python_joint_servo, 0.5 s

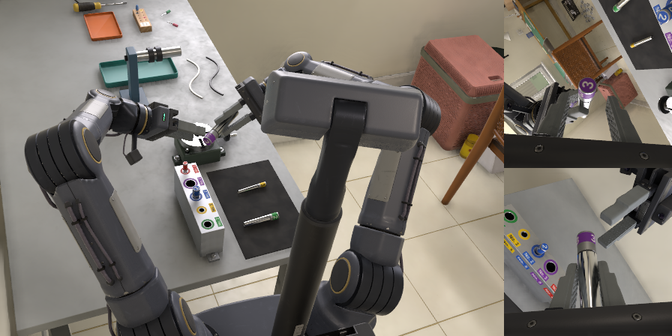R joints 15 40 28 76 24 72 24, 526 -42 264, -13 86 -50, 46 50 74, 22. L joints 0 29 4 91 46 65 -54, 502 34 273, 2 -89 -45, 58 38 -72, 42. Torso joints 484. Camera -427 268 1120, 66 -27 -70, -30 -95 9
right.servo_j([0.256, 0.704, 0.493, 1.321, 0.412, 1.256, 0.424])
right.gripper.move(0.022)
left.servo_j([0.006, 0.504, 0.068, 1.582, 0.807, 1.136, -0.947])
left.gripper.move(0.042)
torso.move(0.484)

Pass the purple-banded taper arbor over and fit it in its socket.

right.servo_j([0.257, 0.704, 0.493, 1.321, 0.414, 1.257, 0.424])
right.gripper.move(0.000)
left.servo_j([-0.041, 0.562, 0.096, 1.599, 0.829, 1.044, -0.960])
